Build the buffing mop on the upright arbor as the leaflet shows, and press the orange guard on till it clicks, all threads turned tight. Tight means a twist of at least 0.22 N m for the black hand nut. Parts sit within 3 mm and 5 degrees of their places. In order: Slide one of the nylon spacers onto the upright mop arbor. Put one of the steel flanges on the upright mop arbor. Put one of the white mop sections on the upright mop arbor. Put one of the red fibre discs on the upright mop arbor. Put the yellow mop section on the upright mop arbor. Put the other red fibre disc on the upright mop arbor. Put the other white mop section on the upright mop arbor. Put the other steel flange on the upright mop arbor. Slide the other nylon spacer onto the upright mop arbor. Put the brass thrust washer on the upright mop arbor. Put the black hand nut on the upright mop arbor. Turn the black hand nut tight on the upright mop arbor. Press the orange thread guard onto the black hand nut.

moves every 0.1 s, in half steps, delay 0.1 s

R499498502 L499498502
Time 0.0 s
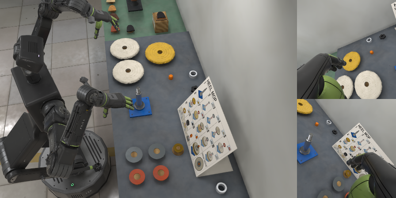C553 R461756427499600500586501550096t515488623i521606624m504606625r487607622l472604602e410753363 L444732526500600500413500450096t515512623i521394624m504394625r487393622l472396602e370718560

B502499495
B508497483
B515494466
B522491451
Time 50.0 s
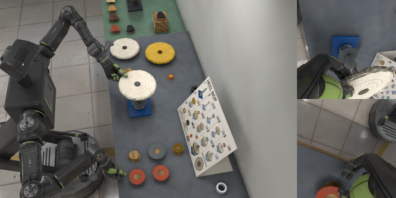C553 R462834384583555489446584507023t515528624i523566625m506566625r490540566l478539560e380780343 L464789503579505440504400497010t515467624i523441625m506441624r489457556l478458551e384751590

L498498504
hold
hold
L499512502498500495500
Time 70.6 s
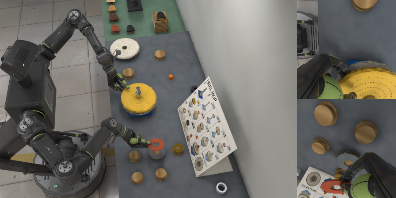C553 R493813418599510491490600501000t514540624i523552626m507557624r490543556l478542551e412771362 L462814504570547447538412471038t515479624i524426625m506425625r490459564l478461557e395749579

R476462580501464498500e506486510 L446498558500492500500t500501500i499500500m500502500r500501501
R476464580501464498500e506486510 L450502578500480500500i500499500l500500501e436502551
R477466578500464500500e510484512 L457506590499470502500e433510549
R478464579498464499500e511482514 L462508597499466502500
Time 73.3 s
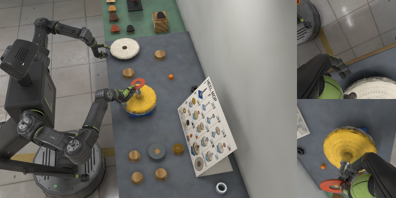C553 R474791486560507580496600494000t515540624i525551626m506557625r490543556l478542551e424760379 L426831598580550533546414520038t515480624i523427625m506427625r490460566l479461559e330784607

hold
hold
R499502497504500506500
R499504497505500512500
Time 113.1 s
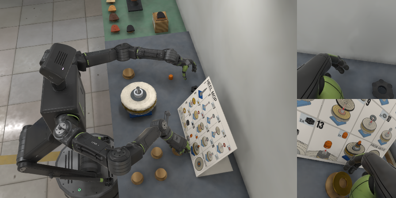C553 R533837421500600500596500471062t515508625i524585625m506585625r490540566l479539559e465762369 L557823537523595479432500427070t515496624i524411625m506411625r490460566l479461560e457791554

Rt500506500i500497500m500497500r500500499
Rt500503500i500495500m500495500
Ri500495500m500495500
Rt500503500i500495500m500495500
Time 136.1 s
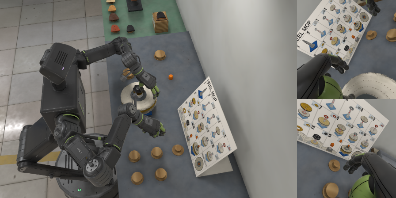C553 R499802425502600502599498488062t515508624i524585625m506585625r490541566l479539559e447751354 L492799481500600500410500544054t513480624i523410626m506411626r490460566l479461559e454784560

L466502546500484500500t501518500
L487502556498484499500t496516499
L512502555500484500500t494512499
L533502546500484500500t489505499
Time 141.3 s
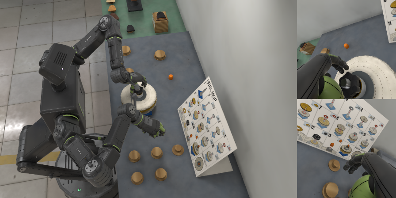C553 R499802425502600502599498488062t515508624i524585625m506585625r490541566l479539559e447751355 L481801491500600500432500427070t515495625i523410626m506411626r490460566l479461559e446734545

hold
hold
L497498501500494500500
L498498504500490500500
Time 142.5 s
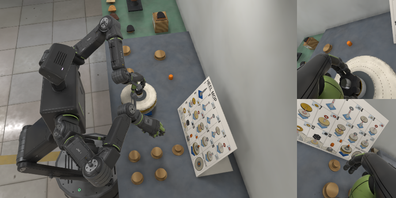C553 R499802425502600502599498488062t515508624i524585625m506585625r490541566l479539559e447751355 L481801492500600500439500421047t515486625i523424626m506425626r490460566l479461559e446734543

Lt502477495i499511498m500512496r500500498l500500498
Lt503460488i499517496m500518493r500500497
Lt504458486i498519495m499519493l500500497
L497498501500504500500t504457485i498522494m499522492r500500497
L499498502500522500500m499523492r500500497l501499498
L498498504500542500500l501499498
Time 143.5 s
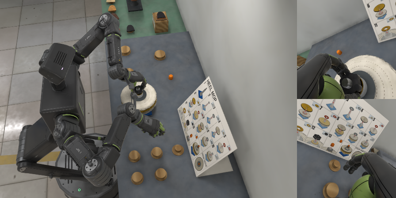C553 R499802426502600502599498488062t515508624i524585625m506585625r490541566l479539559e447751355 L481801492500600500415500447041t522483624i521425625m506430625r490460559l479459554e444737553

L499498497501536498500t491458485m500516494
L496498498500528500500t489458485i499525493m501514494l500499498
L497498501498518499500t487459485r499499499
L497498501t485460485m502516494
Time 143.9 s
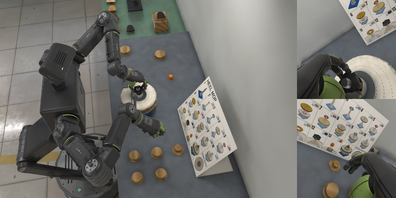C553 R499802425502600502599498488062t515508624i524585625m506585625r490541566l479539559e447751355 L481801492500600501405500468038t527481624i525425625m504431625r490459557l479459552e442738558

Lt483460485i496523494l500499499
Lt485457483i496521494m501523491r500499499
L496498507500508500500
L496498507500534500500
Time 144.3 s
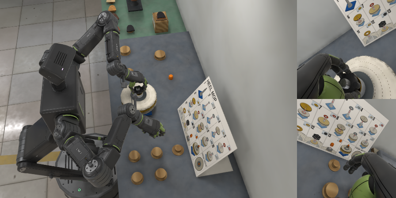C553 R499802425502600502599498488062t515508624i524585625m506585625r490541566l479539559e447751355 L481801491501600500404500471036t524480624i525429625m504429625r490458557l478458551e442739559

L496498507502560501500t484457483i497521494m502524491r500499499
L497498505500574500500
L496498503500576500500t479459483i498523493r500499500e471540562
L496498498499574502500
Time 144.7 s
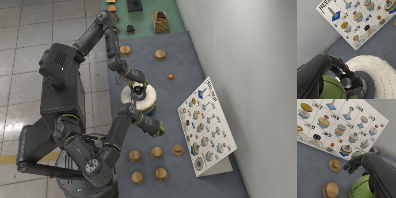C553 R499802426502600502599498488062t515508624i524585625m506585625r490541566l479539559e447751355 L481801492500600501400500504031t537477623i524428625m502434625r490457556l478458551e438744568

L496498496497572501500t481462486i497527493m503518492
L492498494496566503500
L489498490496558503500i497529491m503515492
L486500488498552504500t472475493i498530491m502515492
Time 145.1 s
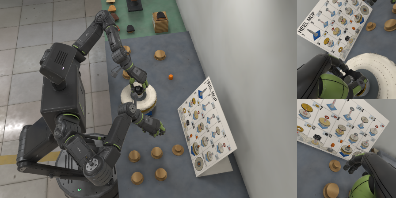C553 R499802426502600501599498488062t515508624i524585625m506585625r490541566l479539559e447751355 L482801493501600501411501546010t552460615i523428626m503442624r490457556l478458551e434751577

L482498487499542502500i497530491m501515492
L479498485500528500500i496530490m501514492
L478498487500516500500t468481496i497531490m502512493
hold
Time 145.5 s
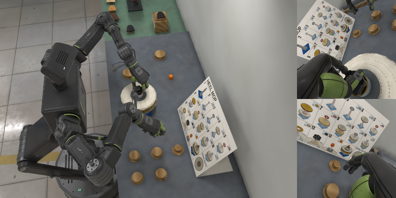C553 R499802426502600502599498488062t515508624i524585625m506585625r490541566l479539559e447751354 L483801493501600500425501566000t554451611i520430626m501448623r490457556l478458551e433755580

hold
Lt472484496i506530490m504514491
Lt470495504i507520495m504504496r500501502l500501501
Lt467521513i506503499m504484502r500501503l501502505
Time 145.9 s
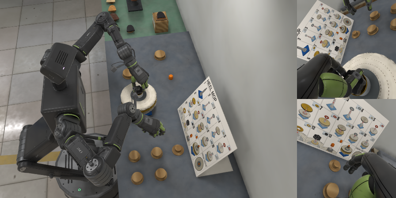C553 R499802426502600501599498488062t515508624i524585625m506585625r490541566l479539559e447751354 L483801493502600500426501567000t554449611i515430627m501448624r490457556l478458551e433756580

Lt463542514i503484499m503466502r500502508l501502506
Lt461544513i503482498m503463501r500502507l501502507
Lt454556511i504480497m505461501
Lt462556501i502490498m504484498r500501503
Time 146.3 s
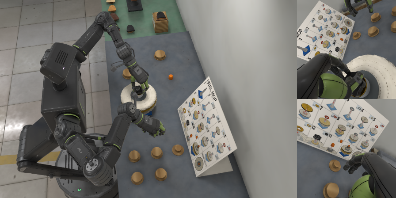C553 R499801426502600502599498488062t515508624i524585625m506585625r490541566l479539559e447751354 L481799491501600498426502567022t543458617i523418626m503422626r490459563l479460557e434755579

Lt465558497i500497500m501497500l500500501
Lt465554495i499502501m500503501l500500501
Lt462550493
L497526532t461549492
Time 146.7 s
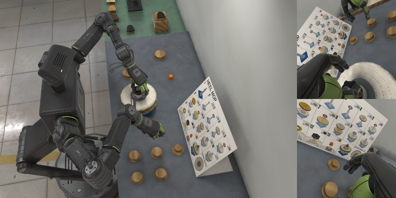C553 R499802424502600502599498488062t515508624i524585625m506585625r490541566l479539559e448751355 L481798487501600497428503569046t531470621i524409625m507409625r490460566l479461559e434755578

L497510532t461550492e494496504
L501490534t463550493e490486502
L503456517500500500500t496513498
L508432506500494500500t517489507i500506500m500506500
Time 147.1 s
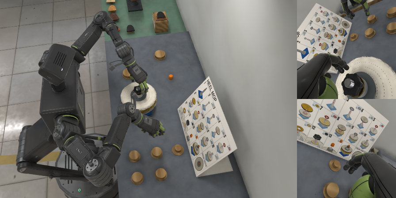C553 R499802427502600501599498488062t515508624i524585625m506585625r490541566l479539559e448751356 L481797492500600499427500569089t495515617i524411625m507410625r490460566l479461560e432754580

L527468522503478499500t519477508i500511500m500511500
L546518550503462499500t513480504
L557544569500454500500t506485501i500505500m500505500
L559548574498452499500t502488500i500502500m500502500
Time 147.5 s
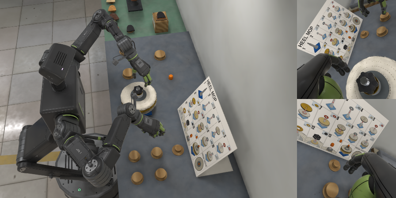C553 R499802425502600502599498488062t515508624i524585625m506585625r490541566l479539559e447751355 L487791498500600500418500557063t513498624i524420625m507419625r490460566l479461560e431751580

L558548572500452500500t501497501i500503500m500503500e498514508
L558548567500452500500t501489500i500507499m499507499r500499498l500500498e504510502
L557548564501452498500t500497500i500501500m500502500r500499500l501500500e507512499
L556548566501454498500t501487499i500504500m500504499r500500499l500500499e513514496
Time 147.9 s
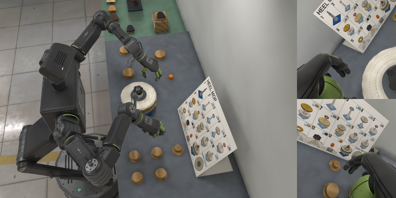C553 R499802426502600502599498488062t515508624i524585625m506585625r490541566l479539559e447751355 L500802513499600499403500524049t515488625i524424625m506423625r490460565l479461559e430755582

L558548567503454499500t500501500i500496500m500496500r500500501l500500501
L558546567503452499500i500497500
L558550567500452500500r500500501
L556548566501454498500
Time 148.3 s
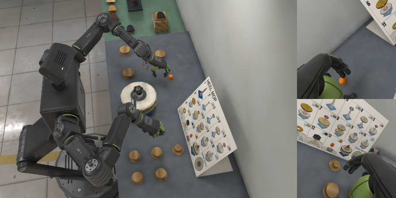C553 R499802426502600502599498488062t515508624i524585625m506585625r490541566l479539559e447751355 L513813528500600500401500488044t515482624i524423625m506423625r490459565l479461559e434759580

L554546565501454498500
L551540559501458498500
L539532547501466498500e529512474
L525522530501478498500
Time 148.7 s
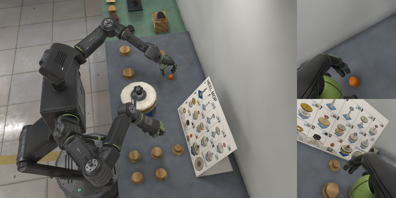C553 R499802426502600502599498488062t515508624i524585625m506585625r490541566l479539559e447751355 L526824542500600499410500456048t515485624i524422625m506422625r490460566l479461560e441764576

L513508515501488498500
hold
hold
hold
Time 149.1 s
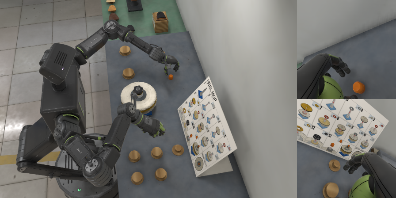C553 R499802426502600502599498488062t515508624i524585625m506585625r490541566l479539559e447751355 L530827546500600500416500446048t515485624i524422625m506422625r490460566l479461560e443765574

hold
L497512501
L499528502t500496500i500504500m500504500
L498540504t500492499i500503500m500503500
L499542502t500496500i500503500m500503500
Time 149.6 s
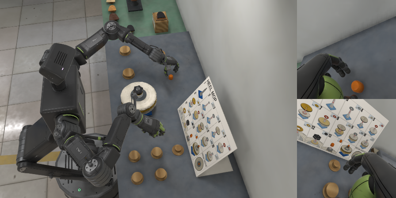C553 R499802426502600502599498488062t515508624i524585625m506585625r490541566l479539559e447751355 L530830547500600500416500446047t515484624i524422625m506422625r490460566l479461560e444767574

L497538501t500491499i500504500m500503500r500500499l500500499
L498528499500500500500t500501500i500501500m500499500r499500500l501500500
L498514499t500502500m500500501
Lr500500501l500500501
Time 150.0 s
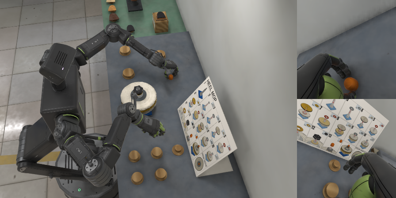C553 R499802426502600502599498488062t515508624i524585625m506585625r490541566l479539559e447751355 L530839547500600500416500446034t515476624i524427625m506426625r490460565l479461559e445771573

Lm500501500
L497498501t500496500i500505500m500506500
hold
Li500505500m500505500
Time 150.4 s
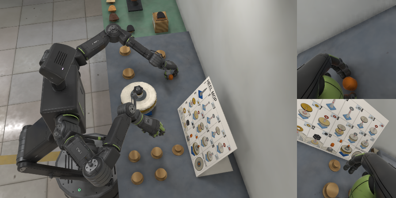C553 R499802426502600502599498488062t515508624i524585625m506585625r490541566l479539559e447751355 L530839547500600500416500446035t515478624i524428625m506428625r490460566l478461560e445771573

Lt500497500i500505500m500506500
Lt500497500i500505500m500505500
Li500505500m500505500
Lt500497500i500505500m500506500
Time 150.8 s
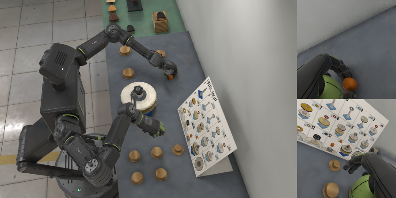C553 R499802426502600502599498488062t515508624i524585625m506585625r490541566l479539559e447751355 L530839547500600500416500446025t515475624i524434625m506435626r490460566l478461560e445771573

Lt500501500i500500499m500506500
Lt500491498i499504499m500504498r500500499l501500499
Lt501480494i499508497m500507495r500500497l501500497
Lt501478494i499509498
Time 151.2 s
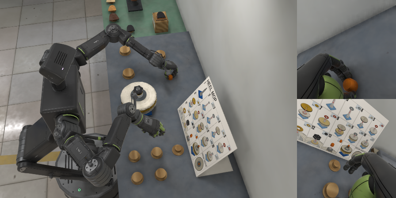C553 R499802426502600502599498488062t515508624i524585625m506585625r490541566l479539559e447751355 L530839547500600500416500446023t515475624i524436625m506437626r490460566l479461560e445771573

Lt501481495r500500497l501500497
Lt502482495i498509497m499509497r500500497l501500497
Li498510497r500500497
Lt502482495r500500497l500500498
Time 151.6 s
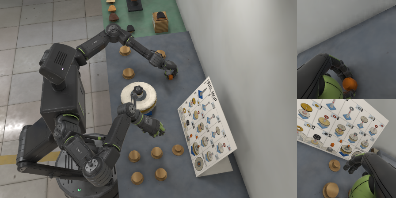C553 R499802426502600502599498488062t515508624i524585625m506585625r490541566l479539559e447751355 L530839547500600500416500446021t515473624i524436625m506437625r490460562l479461556e445771573

L497496501t502481494m500510496r500500497l500500498
L498480499t502480494i499511497l500500498
L496460498r500499497l500499498e496476500
L487440487t502479494
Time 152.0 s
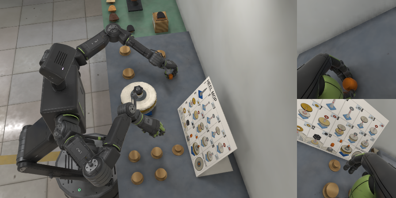C553 R499802426502600502599498488062t515508624i524585625m506585625r490541566l479539559e447751355 L530837547500600500416500446021t515473624i524437625m506437625r490460559l479461553e444771574

L472428475t502478493i498511496l500499499
L459426461m500511496r499499499l500499499
L448430452t503475492i497513496m500512495
L446432446t503474491r499499499l500499499e488458496
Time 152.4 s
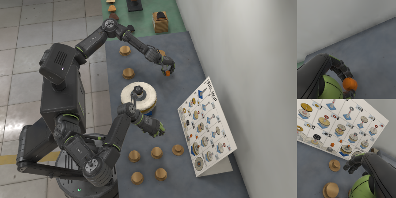C553 R499802426502600502599498488062t515508624i524585625m506585625r490541566l479539559e447751355 L523822540501600500416501446021t515473624i524437625m506437625r490459557l479459552e442763575

L446432446499498502500i498513496r500498499e491456491
L445434445e492458489
L443436444
L441438444
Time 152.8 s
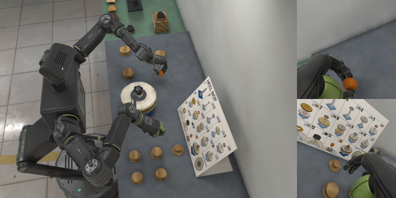C553 R499802425502600502599498488062t515508624i524585625m506585625r490541566l479539559e447751355 L511808528500600500416500445021t515473624i524437625m507437625r490457556l478459551e439754574

L438442440
L436448436
L434454436500498500500e500458469
L433460433e503456463
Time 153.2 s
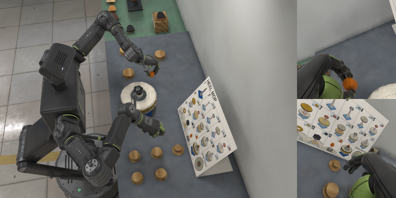C553 R499802426502600502599498488062t515508624i524585625m506585625r490541566l479539559e447751355 L498796515500600500416500445021t515473624i524437625m507437625r490457556l478459551e438746570

L431464432e505460460
L434466436
L439470443499498502500
L452476453
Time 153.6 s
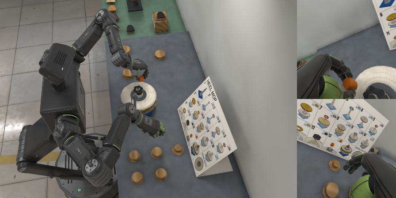C553 R499802425502600502599498488062t515508624i524585625m506585625r490541566l479539559e447751355 L484789501501600500417501444021t515473624i524437625m507437625r490457556l478459551e439737562

L466484470
L482492487
Lt504475491i497514495
hold
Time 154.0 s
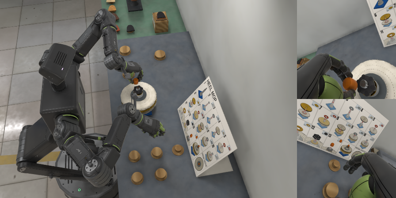C553 R499802425502600502599498488062t515508624i524585625m506585625r490541566l479539559e447751355 L478786495500600501417501444021t515473624i524437625m507437625r490457556l478459551e439733556

hold
L505508489497500496500
L511518479496500491500
L509524482496500491500
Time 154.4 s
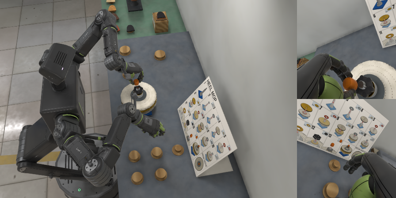C553 R499802426502600502599498488062t515508624i524585625m506585625r490541566l479539559e447751355 L479788493502600499417501444021t516473624i524437625m507437625r490457556l478459551e440734555

L503524490
L499520497
L499516502
hold
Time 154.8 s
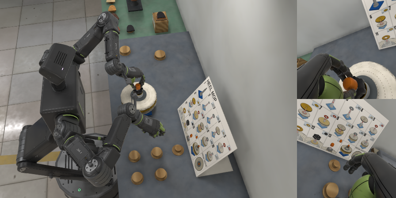C553 R499802425502600502599498488062t515508624i524585625m506585625r490541566l479539559e447751355 L480793491505600498417503444021t516473624i524437625m507437625r490457556l478459551e443736553

hold
hold
L497506501
L497516501e501500498
L497520501
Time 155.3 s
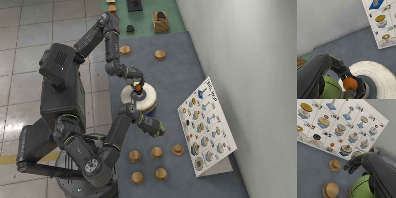C553 R499802425502600502599498488062t515508624i524585625m506585625r490541566l479539559e447751355 L480794491505600498417503444021t516473624i524437625m507437625r490457556l478459551e444736553

L497522501
L497522501
L497520501t502475492i498513496
L497512501
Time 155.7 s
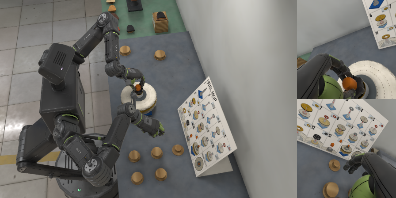C553 R499801425503600502599498488062t515508624i524585625m506585625r490541566l479539559e447751355 L480795491506600497418504444020t516472623i524437625m507437625r490457556l478459551e443736553

L497504501
L498496499
L498490499
L497490501
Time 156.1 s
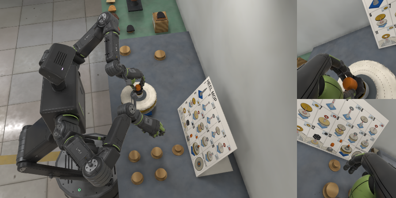C553 R499802425502600502599498488062t515508624i524585625m506585625r490541566l479539559e447751355 L480795491505600498417503444021t516472624i524436625m507437625r490457556l478459551e443736553

L497490501
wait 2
L497496501
L497500501t501481494i498510497m499510496
Lt500493499i499503499m500504499
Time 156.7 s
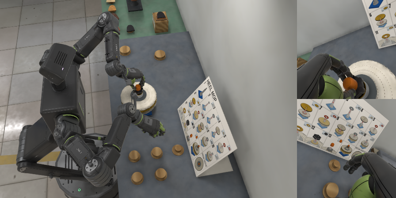C553 R499802425502600502599498488062t515508624i524585625m506585625r490541566l479539559e447751355 L480795491505600498417503444021t516472624i524436626m507436625r490457556l478459551e443736553

Lt500501500i500499500m500499500
Lt500503500i500497500m500497500
Lt500505500i500495500m500495500
Lt500508500i500491500m500490500r500502503l500500503
Lt500505500i500493500m500492500r500503504l500501503
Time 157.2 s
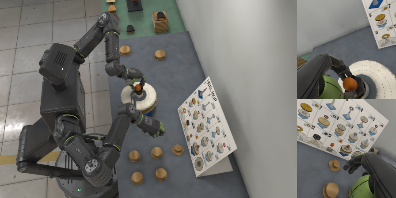C553 R499802425502600502599498488062t515508624i524585625m506585625r490541566l479539559e447751355 L480795491505600498417503444029t516477624i524432626m506432626r490457556l478459551e443736553

Lt499502500i500496500m500496500r500501504l501502506
Lr500501503l500501504
Ll500500503
L497496501t500505500i500496499m500495499r500500502l500500502
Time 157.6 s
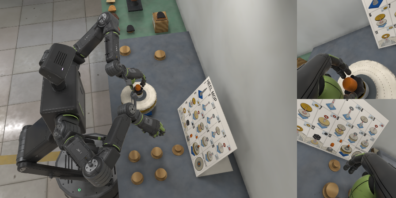C553 R499802425502600502599498488062t515508624i524585625m506585625r490541566l479539559e447751355 L480795491505600498417503444039t515480624i524426626m506426626r490459561l478460557e443736553

L496482503t500505500r500500502
L493466510t500505500i500495500r500500502
L485456530t500512500i500487500m500488500r500500502l501500501
L475450555t500511500r500500502
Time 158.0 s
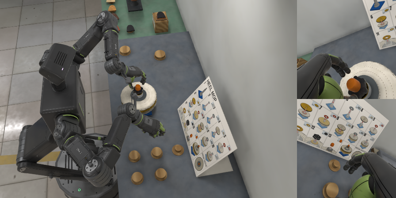C553 R499802425502600502599498488062t515508624i524585625m506585625r490541566l479539559e447751355 L480790492505600498417503444048t515485624i524421625m506421625r490459563l478460558e442735554

L469450572r500500502
L467454575r500500502l500501501
L468458573e435496559
L470460565e426486550
